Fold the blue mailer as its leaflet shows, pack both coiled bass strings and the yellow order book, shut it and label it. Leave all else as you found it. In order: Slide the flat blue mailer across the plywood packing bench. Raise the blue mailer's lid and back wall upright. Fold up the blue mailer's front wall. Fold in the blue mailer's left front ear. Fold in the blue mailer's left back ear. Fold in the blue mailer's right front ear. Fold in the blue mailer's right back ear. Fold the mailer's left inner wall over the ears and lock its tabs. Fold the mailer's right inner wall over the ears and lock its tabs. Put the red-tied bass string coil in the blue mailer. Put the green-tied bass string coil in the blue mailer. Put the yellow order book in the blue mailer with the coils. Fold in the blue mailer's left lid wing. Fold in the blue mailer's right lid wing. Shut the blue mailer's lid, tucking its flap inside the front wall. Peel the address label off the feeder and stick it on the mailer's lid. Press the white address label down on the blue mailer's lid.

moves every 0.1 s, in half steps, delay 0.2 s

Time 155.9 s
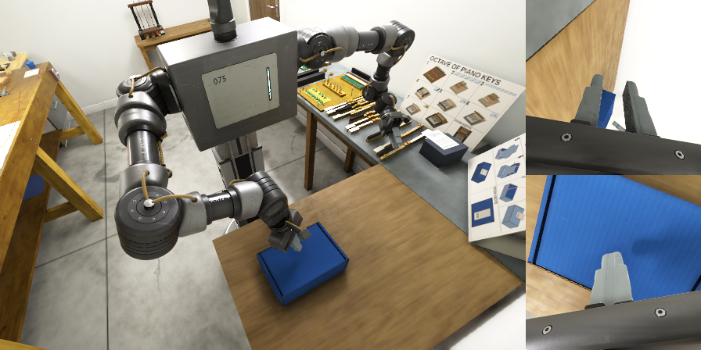C547 R509682338529595490445509417000e443591311 L621678443501529404502404471024e612598499

R500500492504522508500 L533504529502490498500e485508525
R502500494504522508500 L533504533500490498500e483512523
R508500490508532512500 L550506546500486500500e477518531
R510502488509542518500 L570508562500482500500e467526541
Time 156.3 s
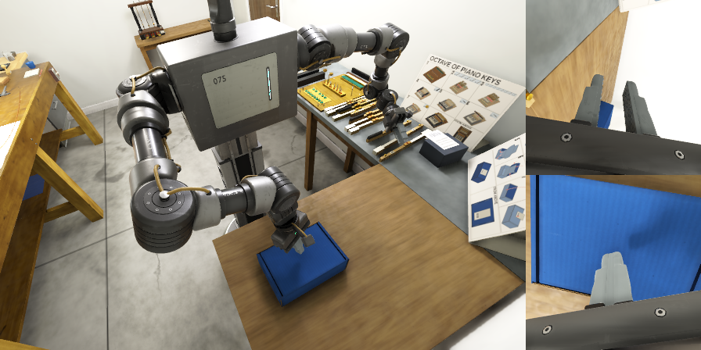C547 R509682337522597489432507427000e448590313 L628679450508530405503404471024e609601504

R512502488509546518500 L583510577502478498500e458536547
R510500490507542516500 L587508583502476496500e452546546
R504500492506528512500 L589508583502476496500e444560544
R500500496502512506500 L591508581500476498500e435576534
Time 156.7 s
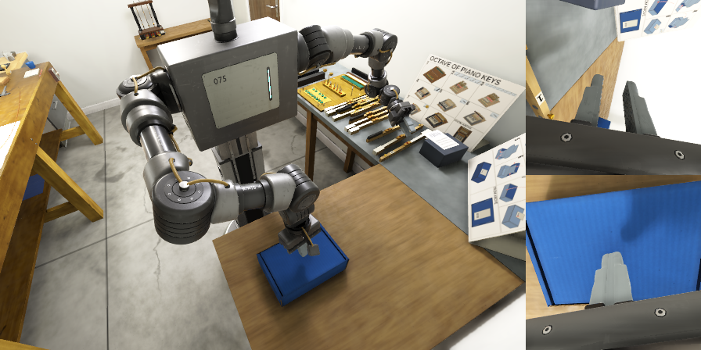C547 R512682334507599491413502452000e456590317 L644681464521530407506405470024e601608512

L588510571500478498500e439586516
L580516559502478498500e458588487
L559522528500484498500e481570469
L532526491500492500500e499540470
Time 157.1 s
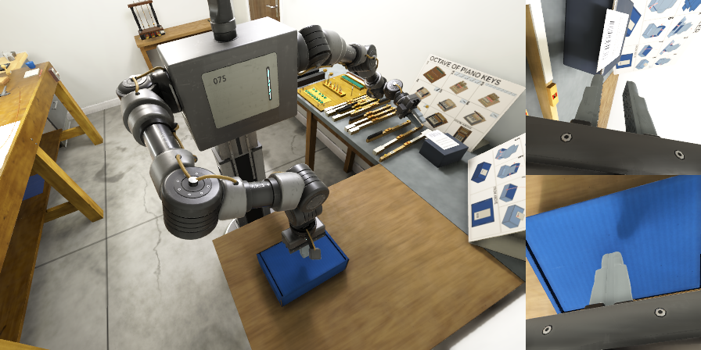C547 R512682334504600492410500456000e458590317 L661682480535531411509405470024e590625516

L515522477e505516480
hold
hold
hold
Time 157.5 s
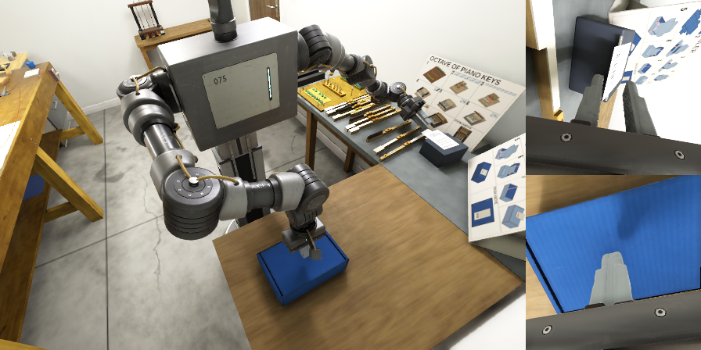C547 R512682334504600492410500456000e458590317 L666686478538531413510405471024e590630511

R500502500500500500540 L500500496
R498510500500500500540 L504502488
R498516500502498500540 L507504478
R498520498502498500540 L509506472
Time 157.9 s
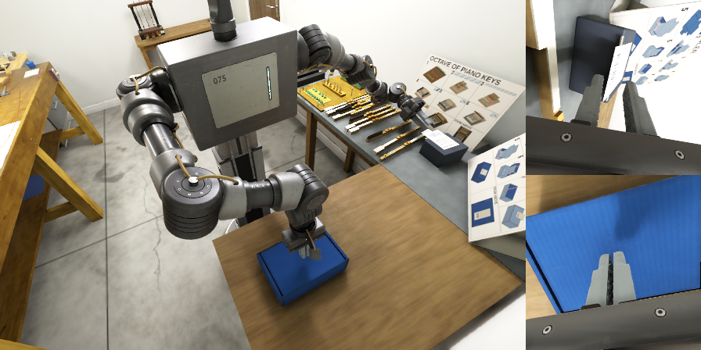C547 R512683334504600492410500456017e458590318 L666686477538531413510405471024e590630511

R498518498500498500540 L509506470
R498512498500498500540 L509506470
R500504500500498498540 L507504474
R500500500500500498533 L504504486
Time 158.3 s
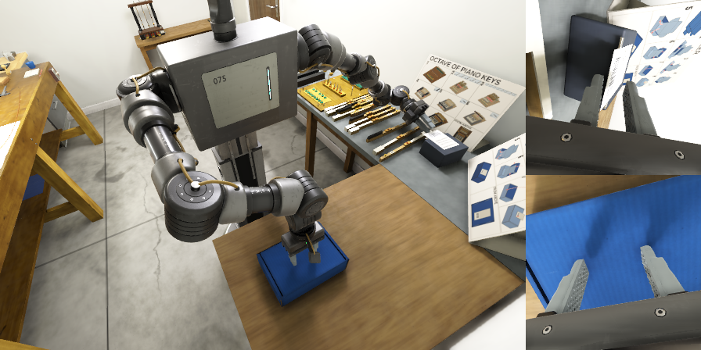C547 R511687334504600492411500455075e458593318 L668688471538531413510405471024e592629509

hold
hold
hold
R500506500 L500498500500500500476
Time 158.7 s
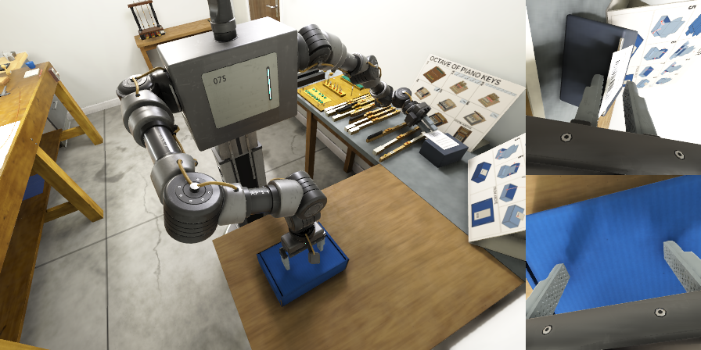C547 R511687334505600492411501455108e457593317 L669688469538531413510405471024e593629509

R500512500
R498514500
R498514500
R500514500
R500514500
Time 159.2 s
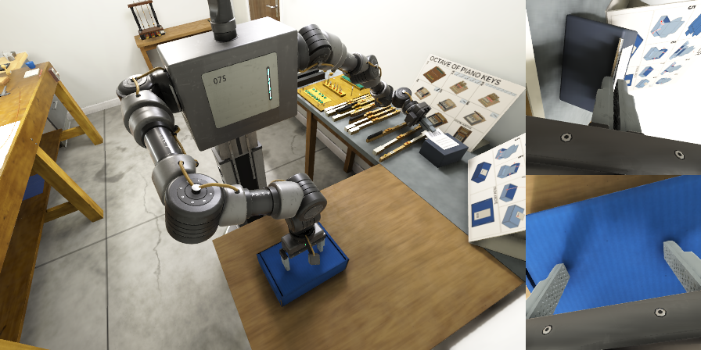C547 R511689334505600493411501455108e457595318 L669688469538530413509405471000e593629509

hold
R500508500500500500500
hold
hold
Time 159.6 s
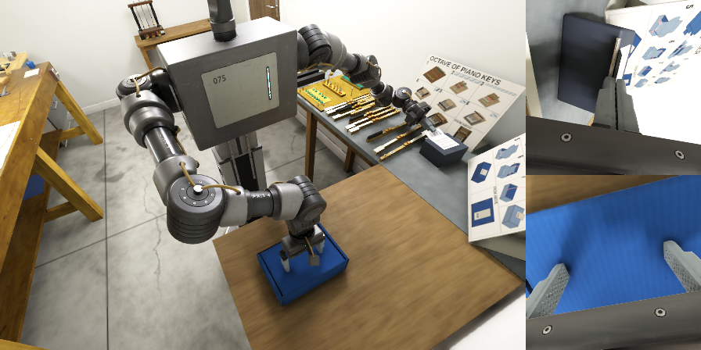C547 R511690333504600492411500455108e458595318 L669688469538530412509405471000e593629508

R508508504500508500500 L500492498
R514508506500518500500 L500480494
R520508509500524500500 L502466492
R520508511500524500500 L502458490
R522508511500526500500 L502444490
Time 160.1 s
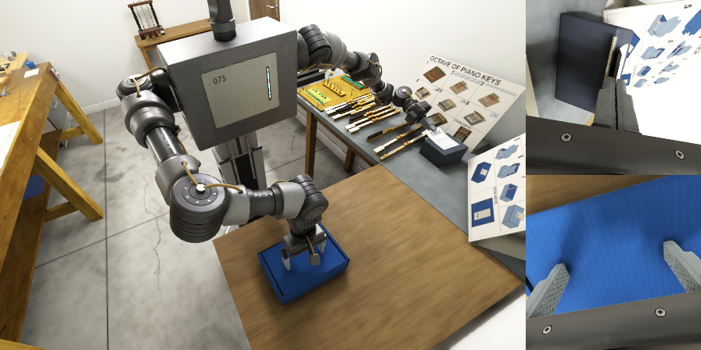C547 R513690334503600492408500462107e460596320 L669685469538530413510405471000e595622511

R520508509500526500500 L500434486500502500500
R520508509500526500500 L481440469500508500500
R520508509500526500500e525496517 L458452448500514500500
R520508509500526500500e531486519 L434474430500518500500
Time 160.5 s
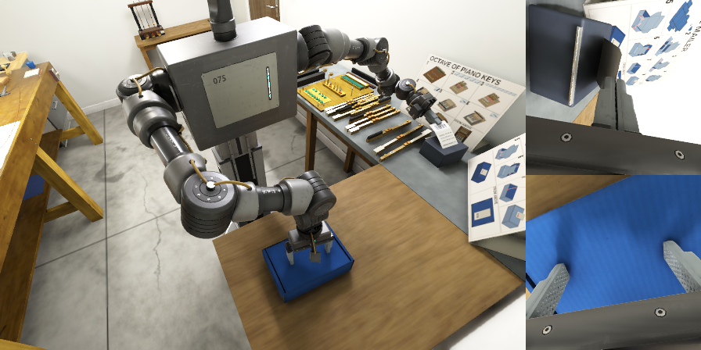C547 R517690337502600492402500478108e464598322 L669673467537531413510405471000e603605512

R520508509500524500500e529490519 L423492419500522500500
R520508509500524500500e525504519 L415502415500526500500
R518506509500522502500e517508517 L415504415498526500500
R512492506500514502500 L411502415498526500500
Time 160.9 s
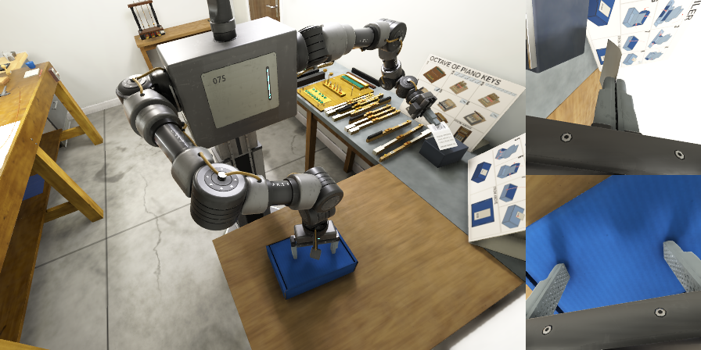C547 R521690338501600492400501495108e469595326 L655669452526531409506405469000e611593503

R502476502e508474502 L413502415500526500500
R482462495e488454486 L411500415500528500500
R456458488500498500500e471454471 L411500415500528500500
R425464479e446454456 L411498417500526500500
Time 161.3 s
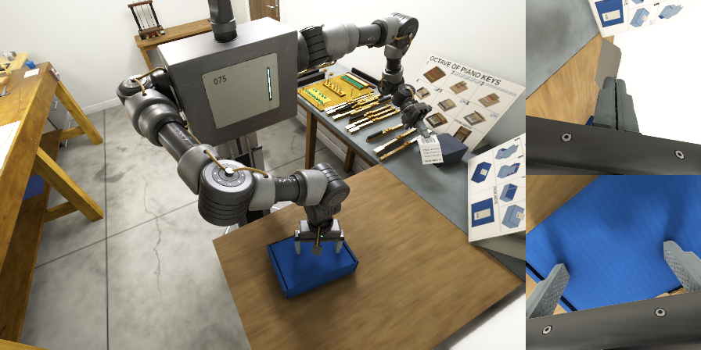C547 R522687339500600492400500503108e470591326 L637670434509531405500405469000e614589497

R401468475e426448449 L409498415500526500500
R389474472e414454447 L409500417500526500500
R395476474 L411500419500526500500
R419482479 L411502421500522500500e489524518
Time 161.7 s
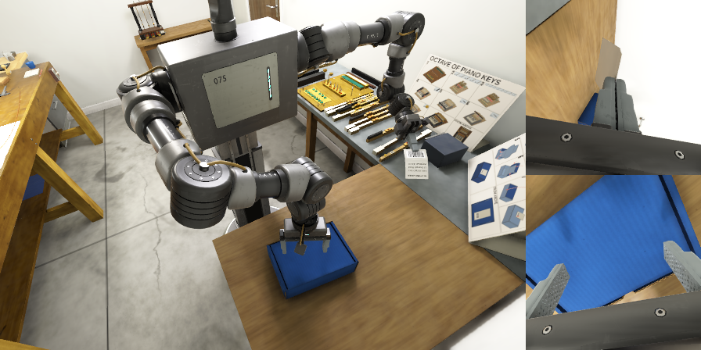C547 R506680335500600491400501502108e456581316 L619670417493531405495405470000e615587495

R446488488 L411502425500518500500e485542518
R474494495 L410502427500514500500e483554519
L411500425500512500500
L407502427500508500500
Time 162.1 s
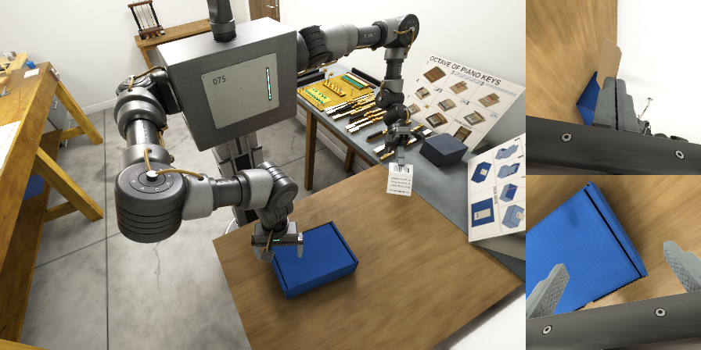C547 R491676331501600492400501502108e444579311 L600670401480531407491405471000e613595499

L406500431
L404500431500500500500
L404500435500498500500
L402502435500494500500
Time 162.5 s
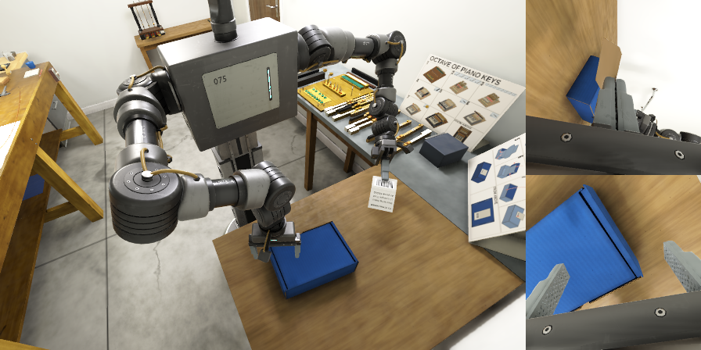C547 R491676331500600492400500502108e445579311 L581671387476531408490405471000e607614501

L402502437500490500500
L404500441500486500500
L402500445500484500500
L402500447500482500500
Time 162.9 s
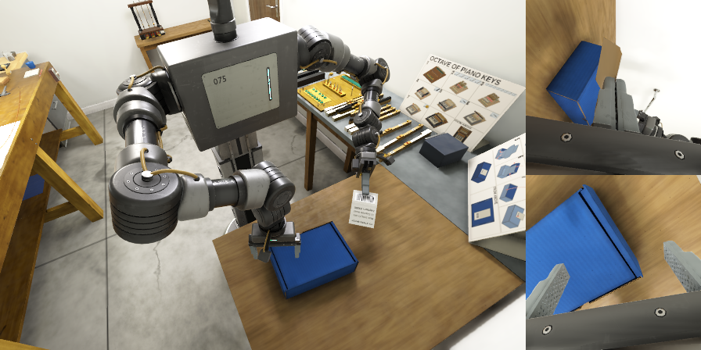C547 R491677331500600492400500502108e445579311 L561671374481531407492405470000e594639495

L402500445500482500500
L402500445500482500500e344608449
L400502444500482500500e320594448
L404502449500484500500e304572451
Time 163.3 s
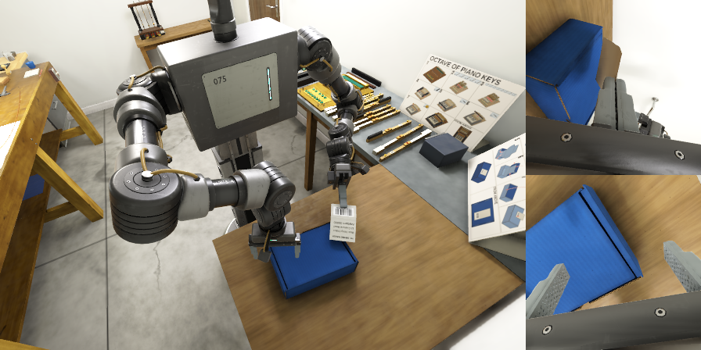C547 R491676331500600492400500502108e445579311 L541671362493531405495405470000e567664486

L410502453500484500500e307548455
L429502464500486500500
L453500474500490498500
L478500487
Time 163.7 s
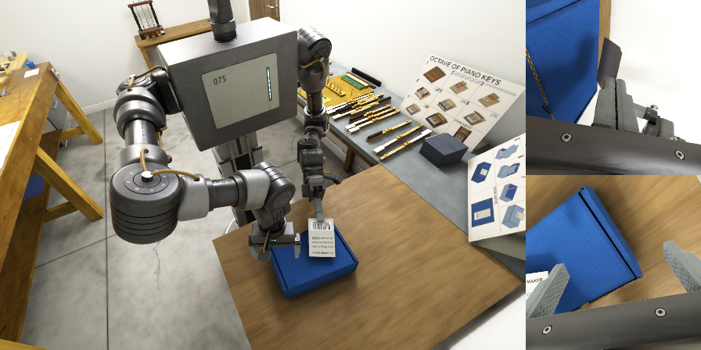C547 R491677331500600492400500502108e445579311 L522671352504531405499405469000e530675476

R502500500
hold
L502500502
hold
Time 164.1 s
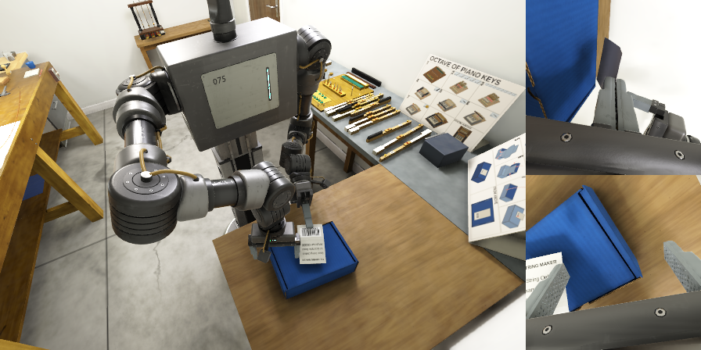C547 R491677331500600492400500502108e445579311 L518672349507531405499405469000e523675474

L500500500
Le520502495
Le551504484
Le571504472
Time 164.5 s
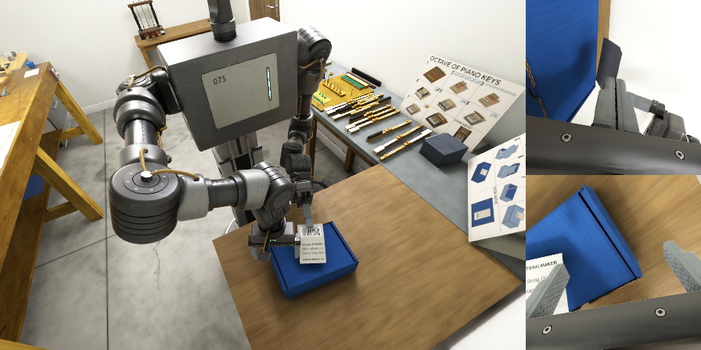C547 R491677331500600492400500502108e445579311 L518672349507531405499405469000e525675474

Le577502465
Le575498461
Le569496458
Le564494454
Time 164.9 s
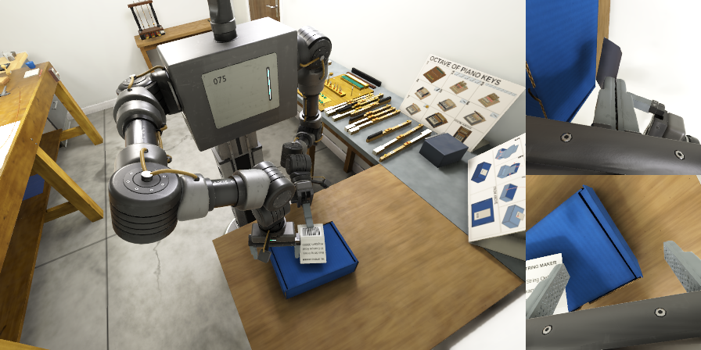C547 R491677331500600492400500502108e445579311 L518672349507530405499405469000e540675468

R502500492500494500500 L494502494500492500500e509502460
R505500480500484500500 L486502488500482500500e437510472
R505500460500470500500 L475502481500470500500
R508498444500458500500 L467504477500462500500
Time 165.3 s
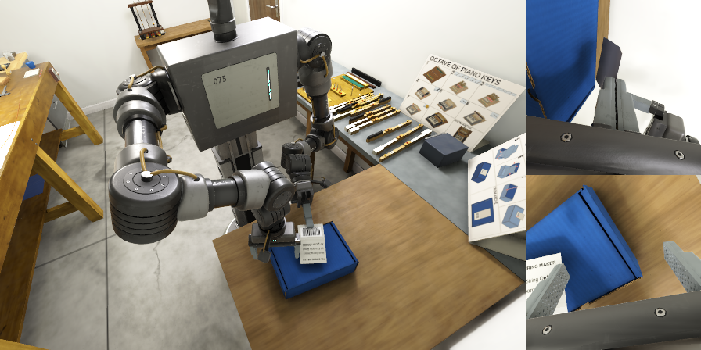C547 R491677330500600492400500499108e444578311 L517672349511530405501405470000e542676460

R508498444500458500500 L469504479502462500500
R509500458500468498500 L475502483502468500500
R507500476500482500500 L486502490500478500500
hold
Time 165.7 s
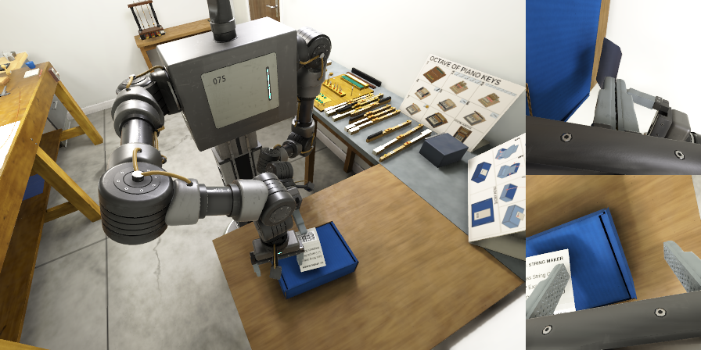C547 R493677320502600492404500472108e441577310 L511672344533531411508405470000e514675454

hold
hold
hold
hold
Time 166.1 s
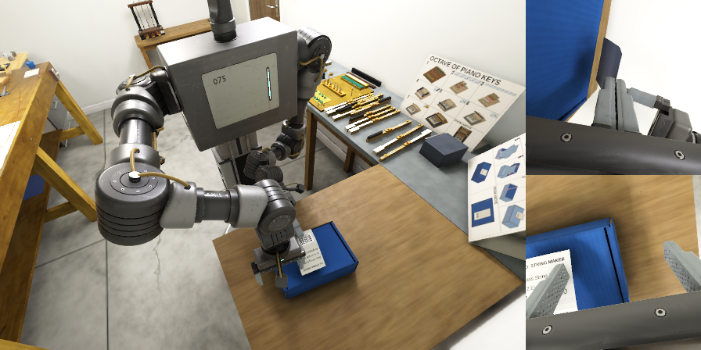C547 R494676318503600492405500467108e441577310 L510673343539530413510405471000e510675452

R500500500500500500460 L500510500
R500500500500500500460 L500518504
R502500502500500500460 L500526506
R504500502500500500460 L498528508500502500500
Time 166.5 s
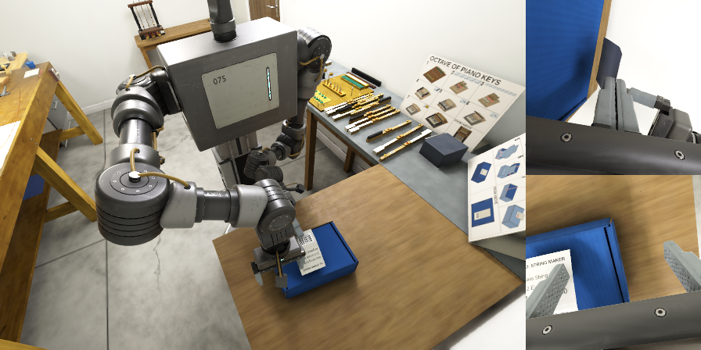C547 R493677318503600492405500467103e441577310 L510674343539530413510405471000e511675453

R514504504500500500460 L496530510
R530508507500500500468 L496530512
R555516516 L498528510
R579522523 L498528510
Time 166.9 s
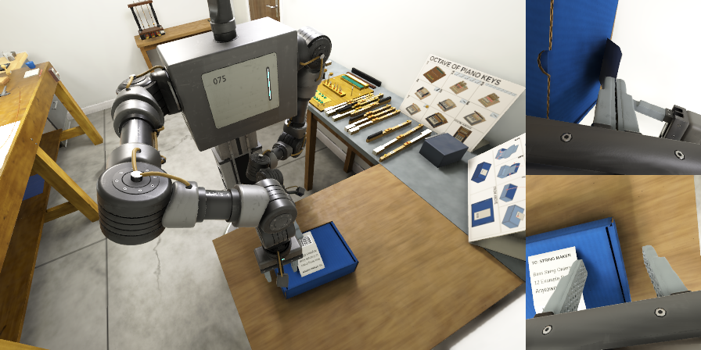C547 R495677319503600492405500468050e444578311 L510680345539530413510405471000e513675456

R583528525 L498526508
R575528525 L498524508
R549532524498502498500
R525534521 L498504502
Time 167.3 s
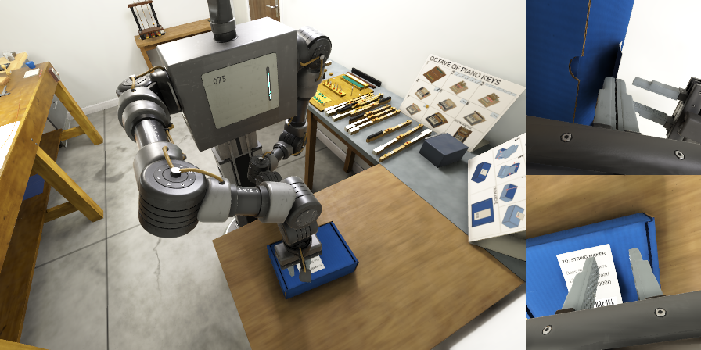C547 R510682323502600492405500467036e459584317 L509685347539530413510405471000e514676458

R508530512e518518511
R504522504500500500500
R502518502
R500516502
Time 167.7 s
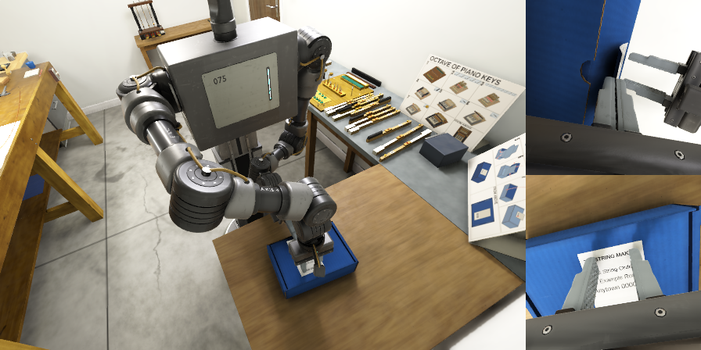C547 R516688326503600492405500468036e463588320 L509686347539530413510405471000e514675458

R498510500
hold
hold
hold
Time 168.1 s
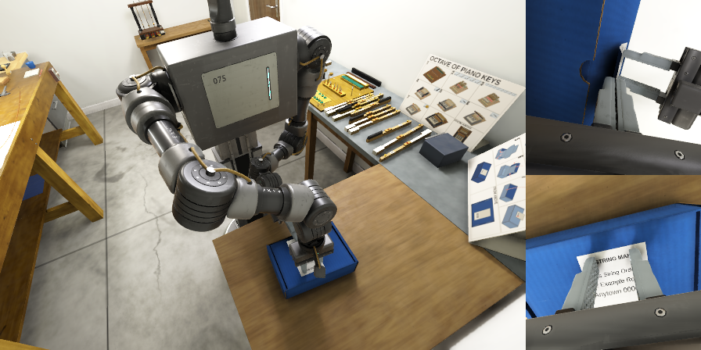C547 R516690327503600492405500468036e463589321 L509686347539530413510405471000e514675458

L500500500500500500514
hold
hold
hold
hold
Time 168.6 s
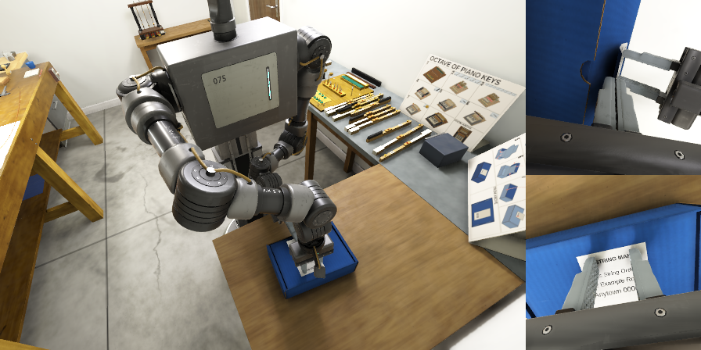C547 R516690327503600492405500468036e463589321 L509687347539530413510405471006e514675458

L500500500
L500500502
L496496510
L493492522
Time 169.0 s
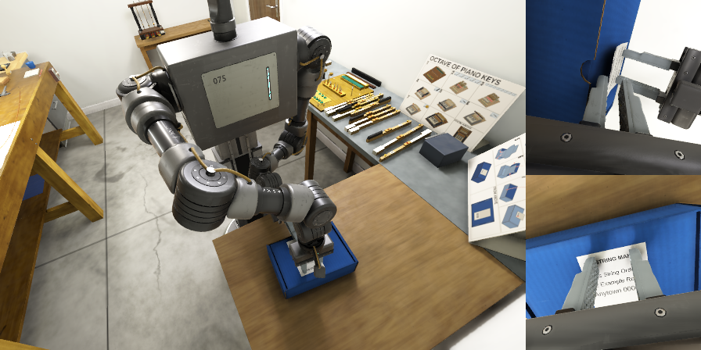C547 R516690327503600492405500468036e463589321 L509686348539530413510405471014e514675459

L507490532e513502524
L531490537
L563492540
R498508502 L587494539
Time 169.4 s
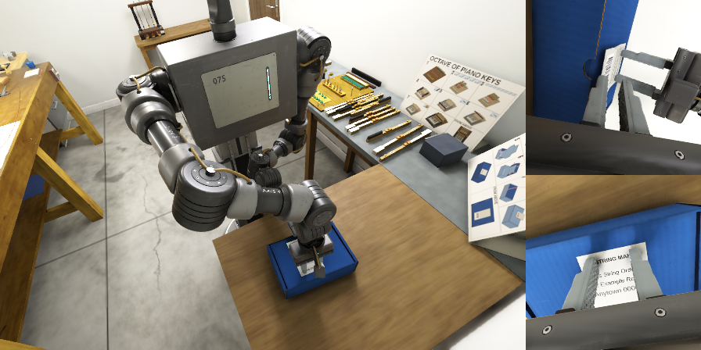C547 R516690327503600492405500468036e464589321 L511685354539530413510405471014e517676463

R496500508 L601496536
R493490520 L607498530e605492536
R489488536 L605498526500500500500e609486530
R484492545 L605500526e611478528
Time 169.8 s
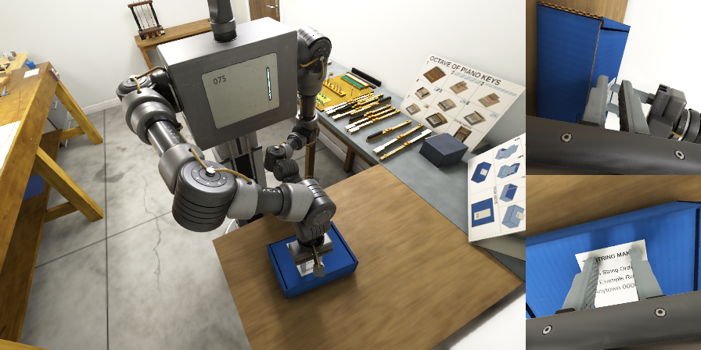C547 R515689328503600492405500468036e463588320 L530684361538530413510405471014e535675472

R485502539 L603500526
R491510524 L597500521
R496516510 L574500515
R498516502 L548500510
